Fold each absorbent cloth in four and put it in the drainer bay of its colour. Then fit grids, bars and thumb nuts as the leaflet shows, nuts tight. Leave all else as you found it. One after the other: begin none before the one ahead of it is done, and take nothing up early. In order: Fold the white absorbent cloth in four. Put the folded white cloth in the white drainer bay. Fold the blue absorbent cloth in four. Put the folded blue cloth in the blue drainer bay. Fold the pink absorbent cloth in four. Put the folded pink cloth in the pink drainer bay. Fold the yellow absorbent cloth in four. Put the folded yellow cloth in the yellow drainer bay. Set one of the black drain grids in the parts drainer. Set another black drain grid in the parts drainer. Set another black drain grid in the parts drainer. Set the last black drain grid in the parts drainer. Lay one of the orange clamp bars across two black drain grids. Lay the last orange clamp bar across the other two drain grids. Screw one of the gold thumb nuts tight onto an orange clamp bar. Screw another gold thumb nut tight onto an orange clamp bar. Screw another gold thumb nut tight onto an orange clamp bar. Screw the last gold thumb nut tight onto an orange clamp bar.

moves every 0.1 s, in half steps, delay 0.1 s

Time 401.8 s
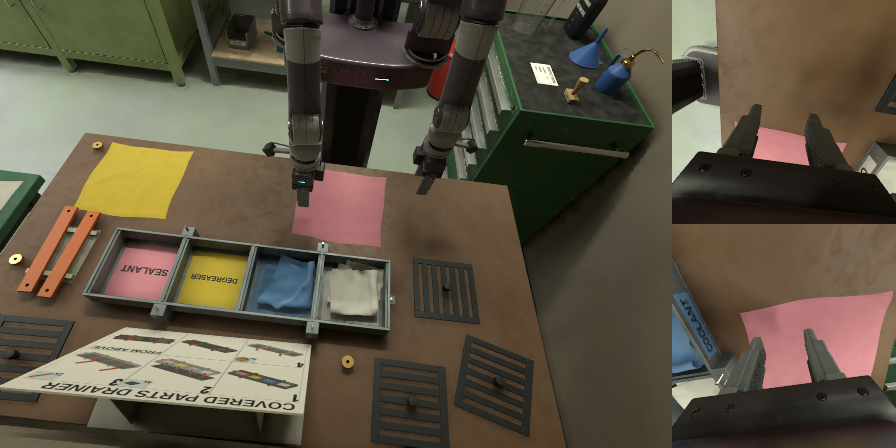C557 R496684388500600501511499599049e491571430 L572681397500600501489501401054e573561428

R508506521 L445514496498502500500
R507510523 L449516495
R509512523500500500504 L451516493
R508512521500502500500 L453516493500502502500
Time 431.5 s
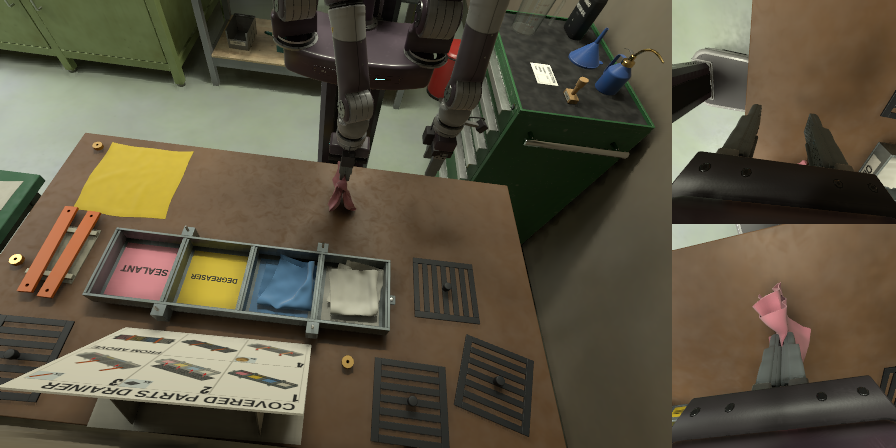C557 R522678401500600500600500490004e505564441 L580673408500600500490500400055e579553440

R500476502
R498476502
R498476502
R498476502
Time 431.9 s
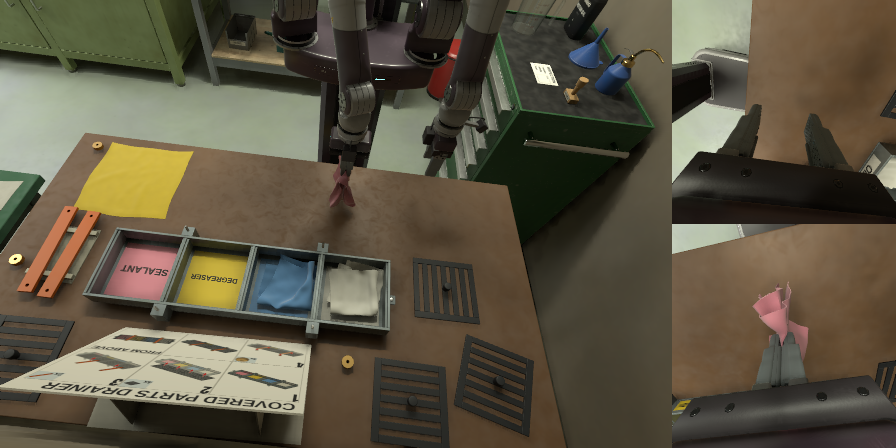C557 R522673401500600500600500490004e505562443 L581673408500600500490500400055e579553440

R500476502
hold
R498494502
hold
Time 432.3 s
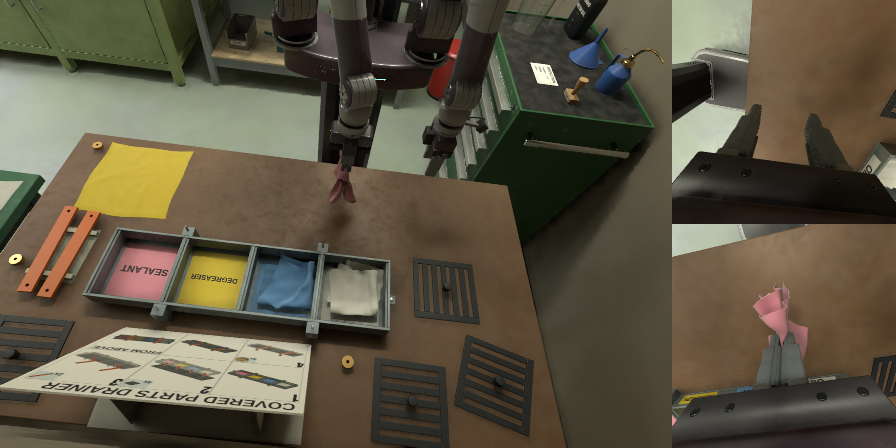C557 R522669401500600500600500490004e504560444 L580673408500600500490500400055e579553440

hold
hold
hold
hold
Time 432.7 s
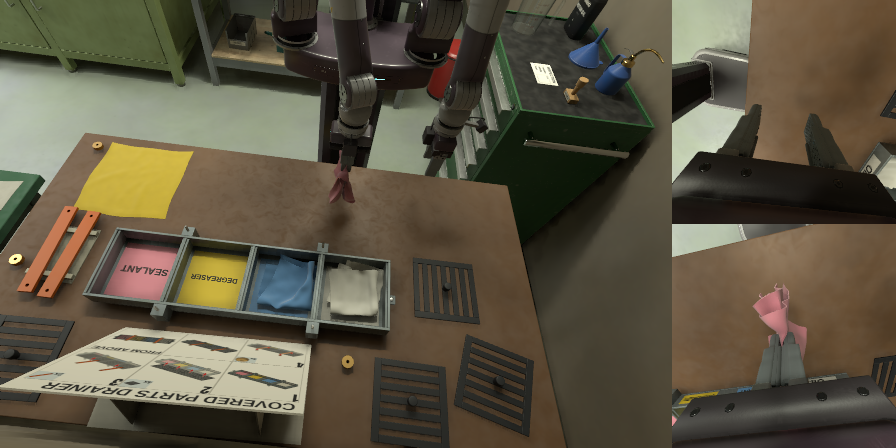C557 R522669401500600500600500490004e504560444 L580673408500600500490500400055e579553440

hold
hold
hold
hold
hold
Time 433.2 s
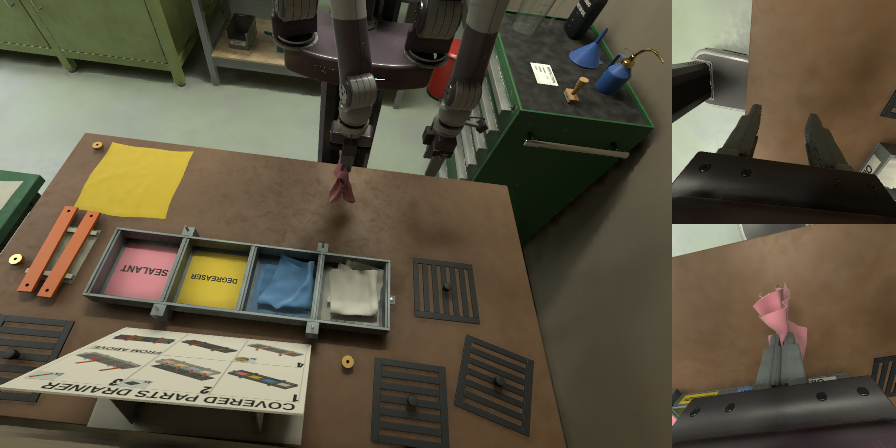C557 R522669401500600500600500490004e504560444 L580673408500600500490500400055e579553440

hold
R494498503498510500500
R486498503498522500500
R482496504500526498500
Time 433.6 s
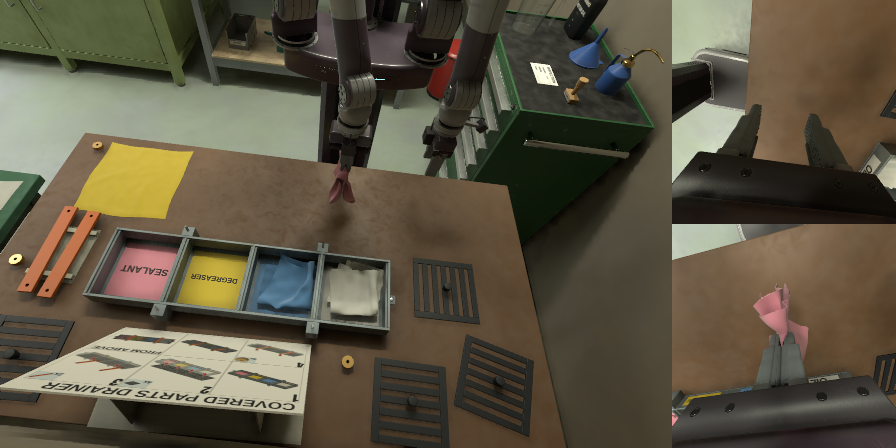C557 R521669401500600500599500483004e504559444 L581673408500600500490500400055e579553440

R482496504500526498500
R484498504500526500500
R484498504500528502500
R484496504500528500500
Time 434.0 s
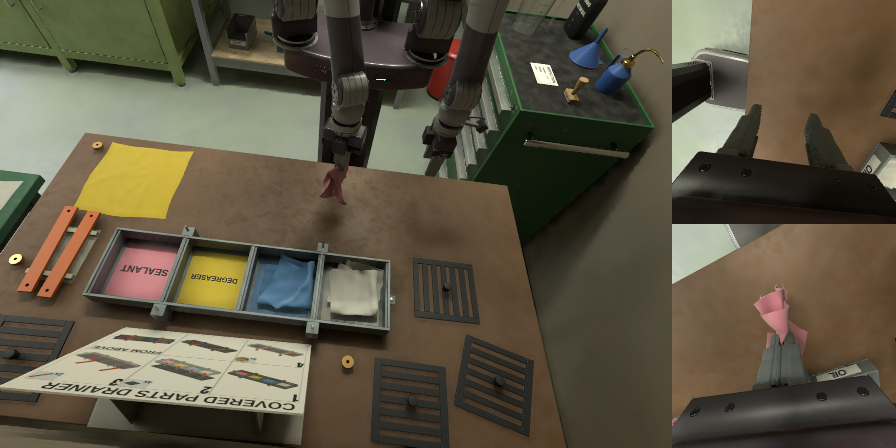C557 R517669401500600500593500464004e502559444 L580673408500600500490500400055e579553440

R483496506500526500500
R483498506500528500500
R482498504500528500500
R482498504500526500500
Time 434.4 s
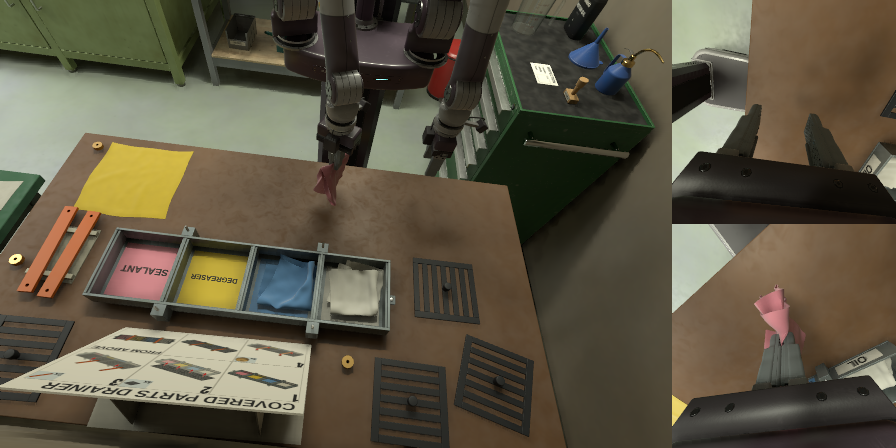C557 R514669402500600500584500446004e500558445 L580673408500600500490500400055e579553440

R482498504500526500500
R482498504500528500500
R480498504500528500500
R480498504500526500500
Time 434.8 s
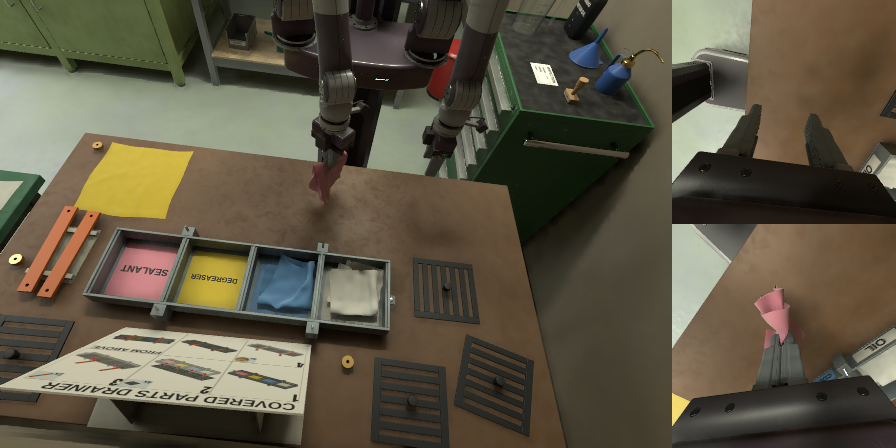C557 R510669402500600500572500431004e498557445 L580673408500600500490500400055e579553440

R482498504500526500500
R482498504500528500500
R480498504500526500500
R480498504500526500500
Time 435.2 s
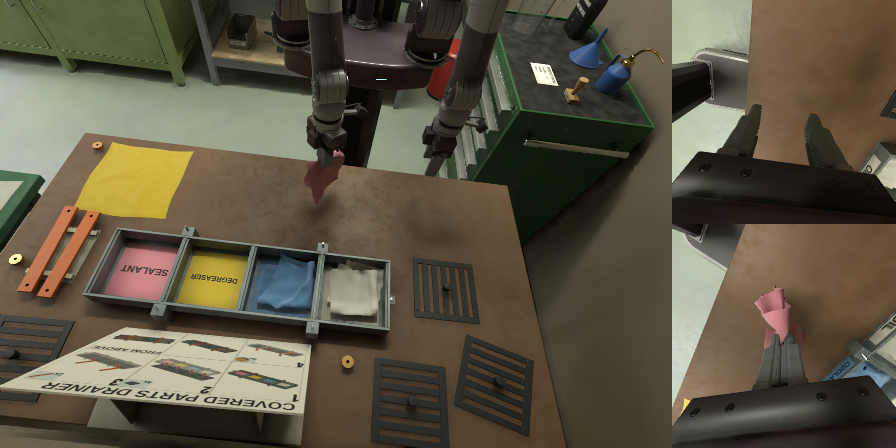C557 R507669402500600500558500418004e496557445 L580673408500600500490500400055e579553440

R480500504498528500500
R480500504498528500500
R480498504500526500500
R480498504500526500500
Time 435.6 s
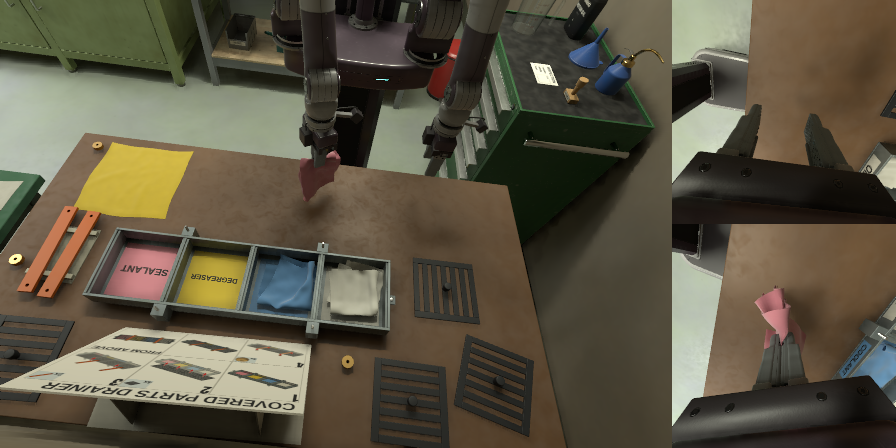C557 R503669403500600500541500409004e494556446 L580673408500600500490500400055e579553440

R480498504500526500500
R480500504500528502500
R480500504500528502500
R480500504500526500500
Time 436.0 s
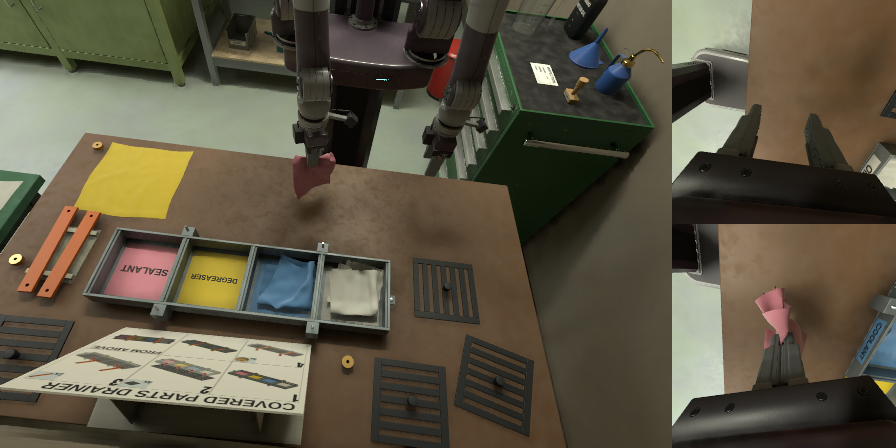C557 R499669403500600500521500402004e492556446 L580673408500600500490500400055e579553440

R478500504500526500500
R478500504500526500500
R478500504500528500500
R478500504500528500500
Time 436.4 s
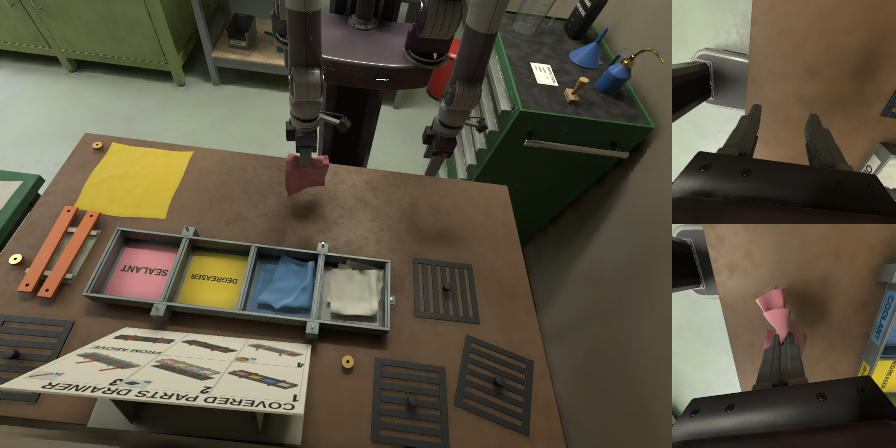C557 R494669404500600500502500400004e489556446 L580673408500600500490500400055e579553440

R481500506500524500500
R487500505498516500500
hold
R500498502
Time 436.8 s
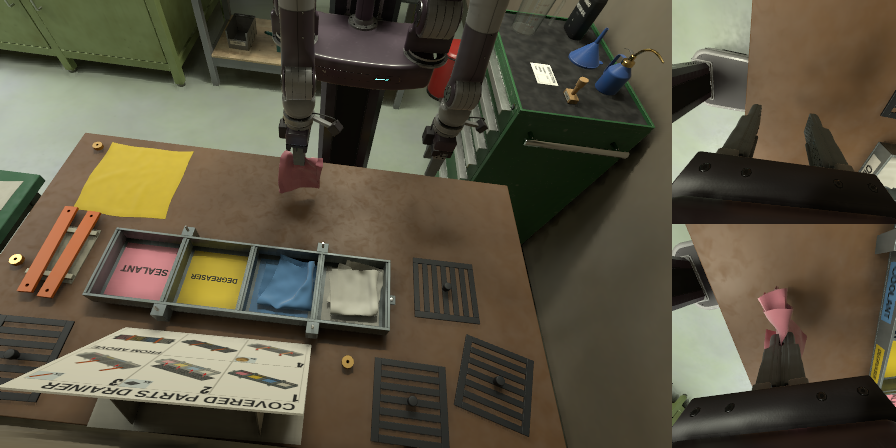C557 R491670404500600500490500400004e488556446 L580673408500600500490500400055e579553440

hold
hold
hold
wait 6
B502495500
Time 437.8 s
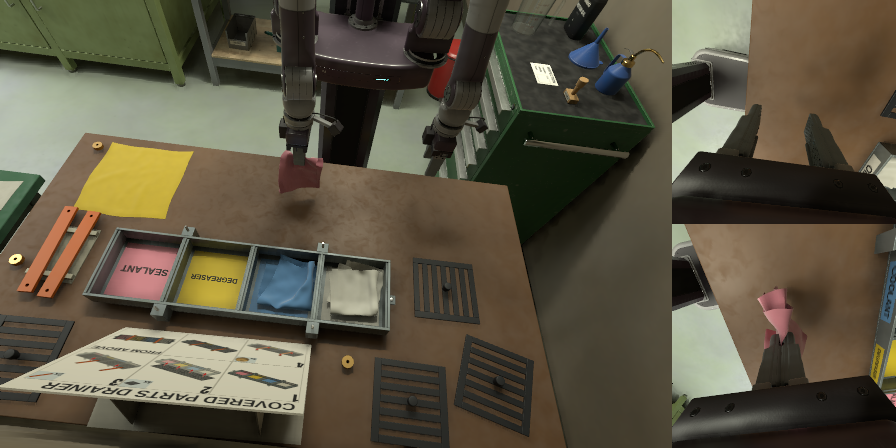C557 R492669404500600500490500400004e488556446 L580673408500600500490500400055e579553440

B505486500
B509476501
B513467501
B516457501
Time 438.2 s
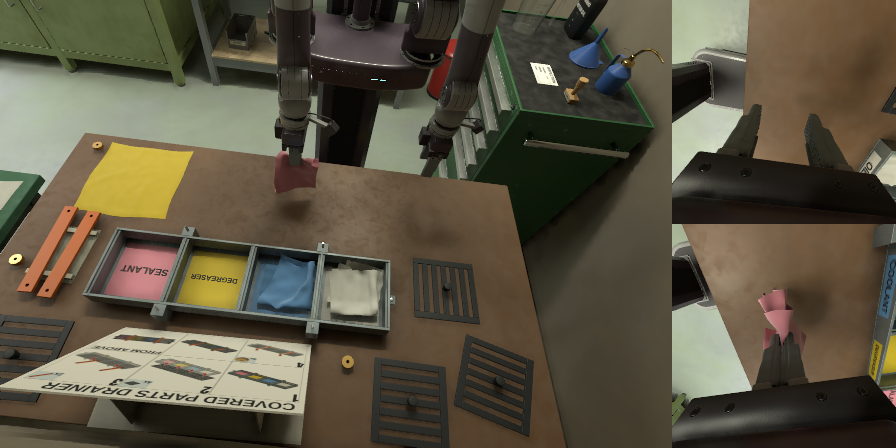C557 R486669402500600499491499400004e479556443 L574673407500600500490500400055e570553438

B519449501
B522443501
B524440501
B524437501
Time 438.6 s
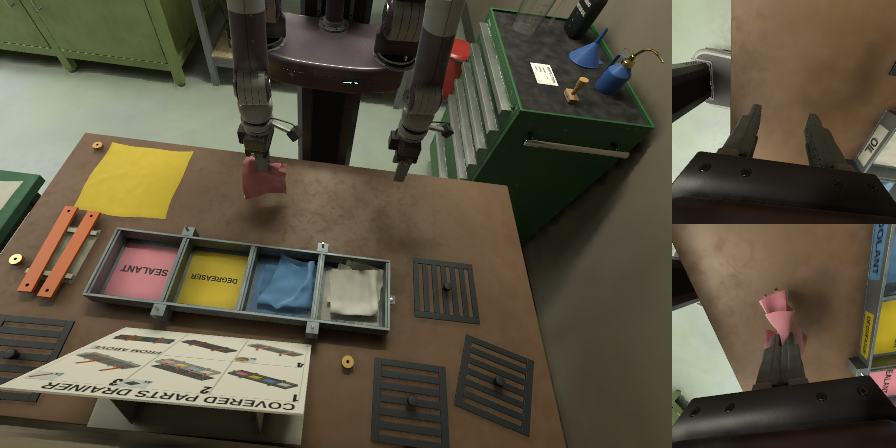C557 R463669396500600500491499400004e455556437 L551673401500600500491500400055e546553431

B525435501
B525434501
B524436501
B523440501
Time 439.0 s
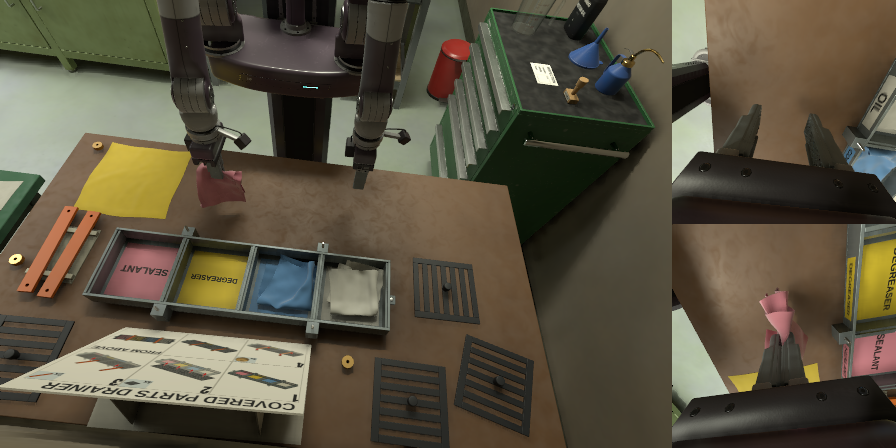C557 R435670388500600500491500400004e427556429 L524673393500600500491500400055e519553424

B521446501
B518452501
B516459501
B512468500
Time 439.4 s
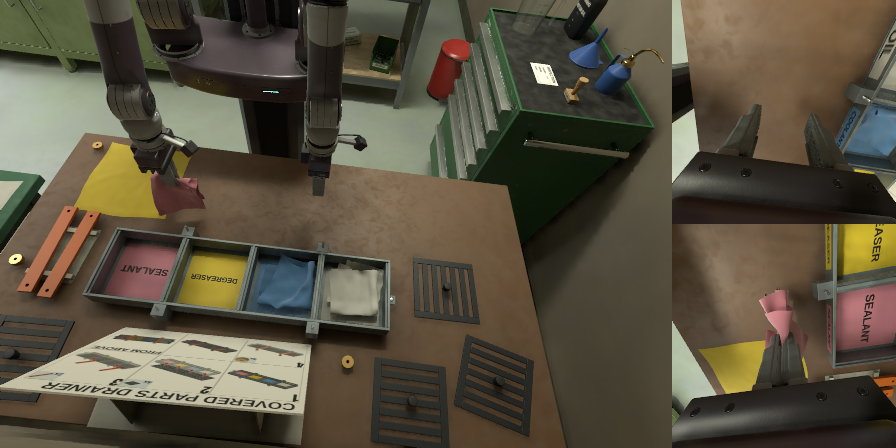C557 R412670381500600500491500400004e406556423 L501673387500600500491500400055e498553418

B509478500
B505487500
hold
hold
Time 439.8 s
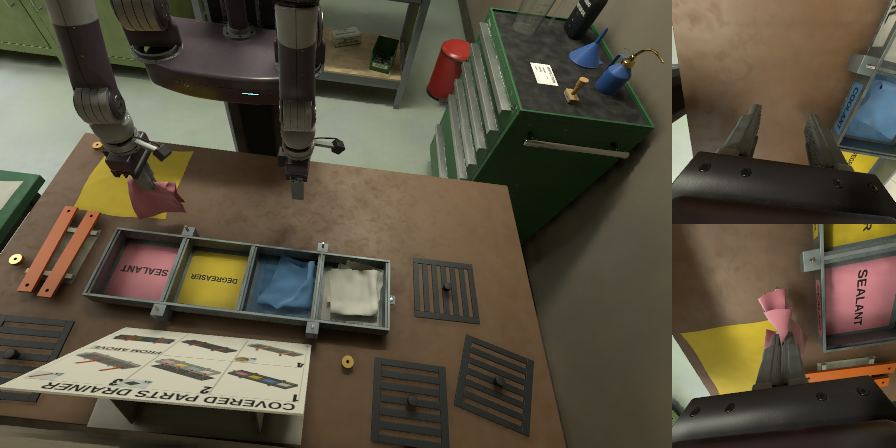C557 R403670379500600500491500400004e400556421 L492673384501600500491500400055e491553416

hold
hold
hold
hold
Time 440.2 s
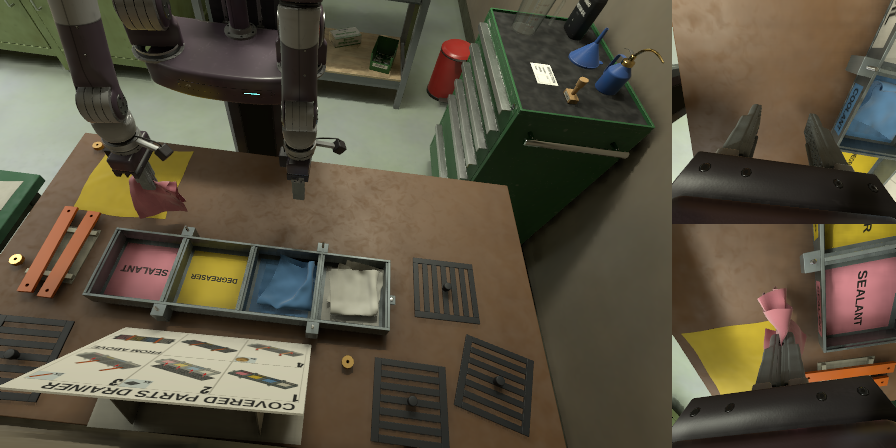C557 R404669379500600500491499400004e400556421 L493673384500600500491500400055e491553416

hold
hold
R488500503
R474504504
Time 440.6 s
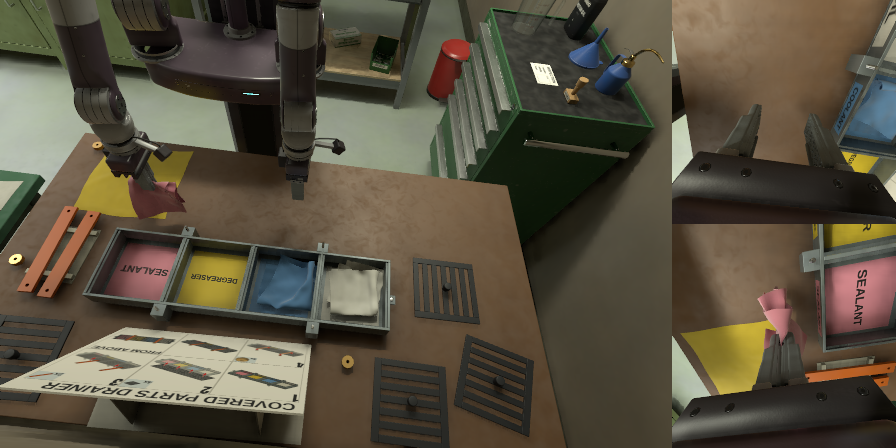C557 R404669379500600500491500400004e399556421 L493673384500600500491500400055e491553416

R468506503500502500500
R472508501
R478506500
R482506500
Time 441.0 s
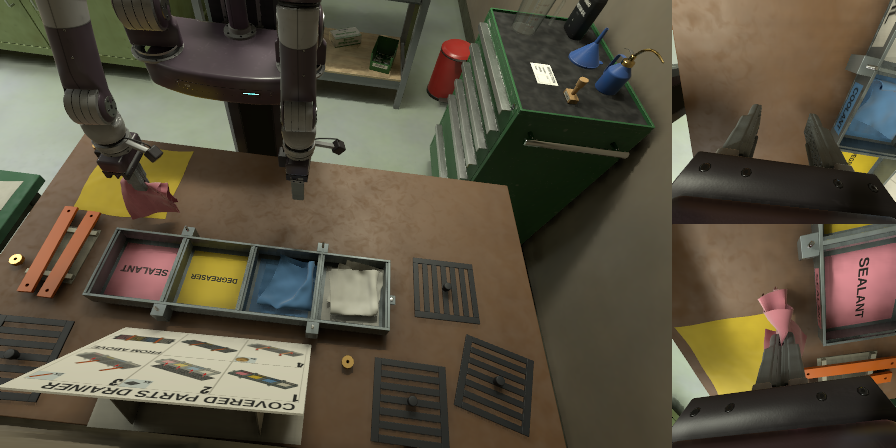C557 R398671379500600500491500400004e396557420 L493673384500600500491500400055e491553416

R486508499
R492508497500502500500
R499508492
R503508488
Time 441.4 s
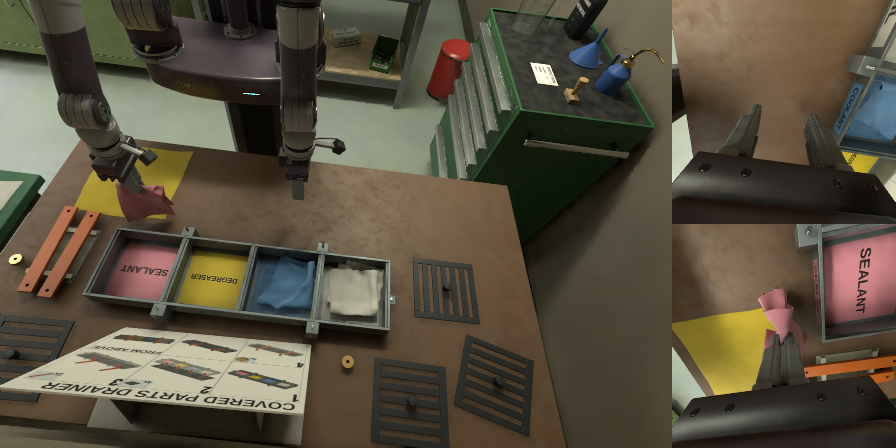C557 R396673378500600500490500401004e395558418 L493673384500600500491500400055e491553416

R506510481
R510510477
R513510473
R513510471
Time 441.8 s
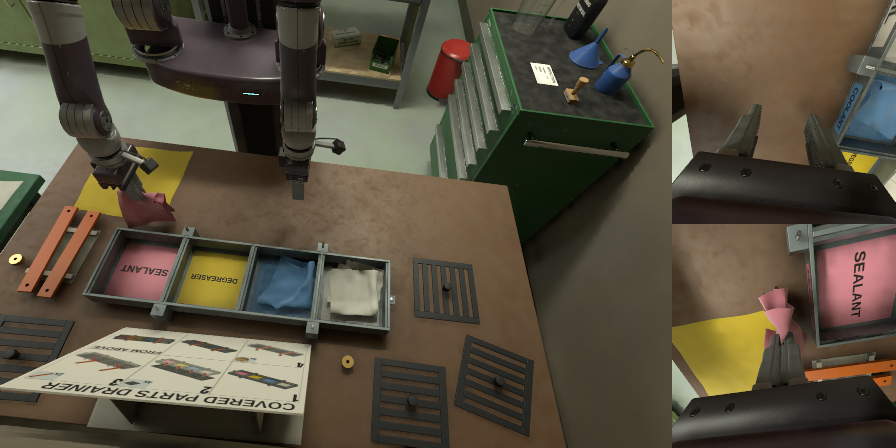C557 R397676374500600500490500400004e397562414 L493673384500600500491500400055e491553416

R511510471
R509510473
R510508475
R508508475
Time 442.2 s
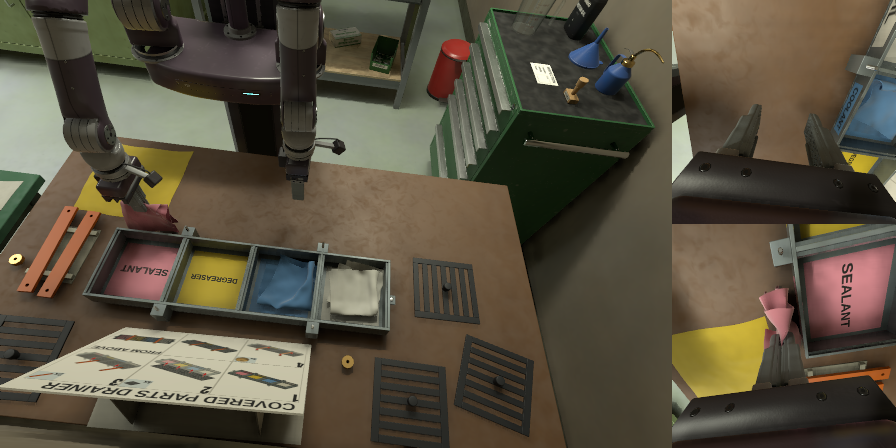C557 R400678367500600500490500401004e398566410 L493673384500600500491500400055e491553416

R508508475
R506508475
R506508477
R504508476
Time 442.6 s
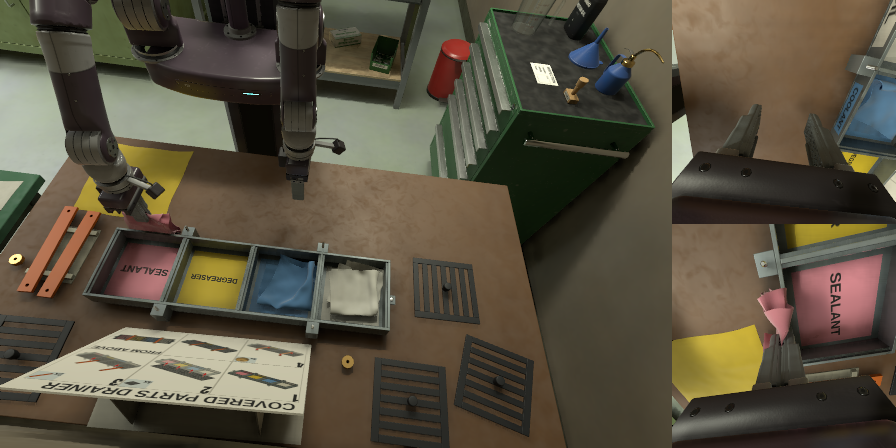C557 R401680362500600500490500401004e399570407 L493673384500600500491500400055e491553416

R502508476
R500510476
R500514476
R497516474
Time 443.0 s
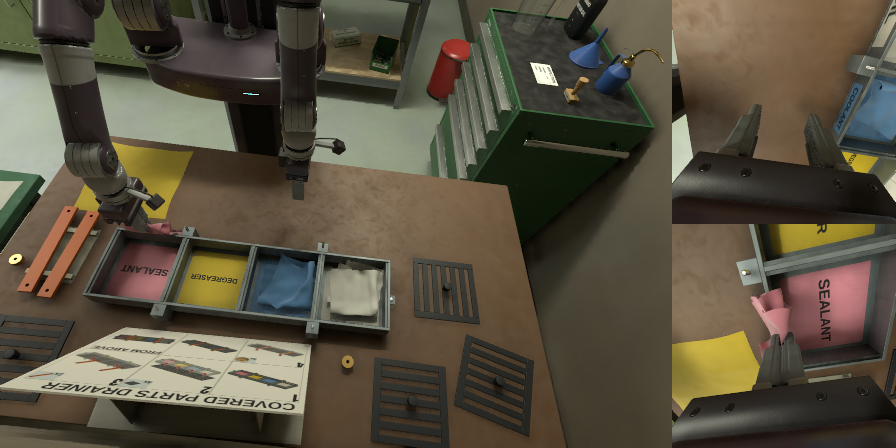C557 R402683356500600500490500400004e399575403 L493673384500600500491500400055e491553416

R496520474
R494522475
R494524475
R496522476
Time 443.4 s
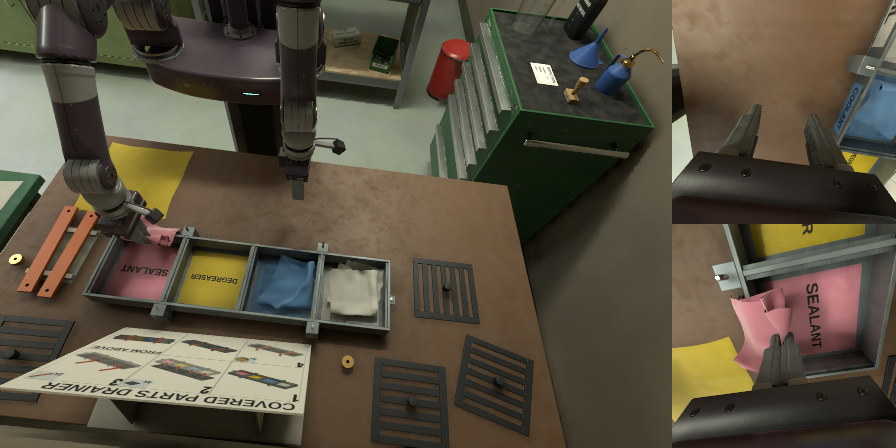C557 R401687350500600500490500401004e398581399 L493673384500600500491500400055e491553416

R496522478
R496520480
R496522482
R496520482
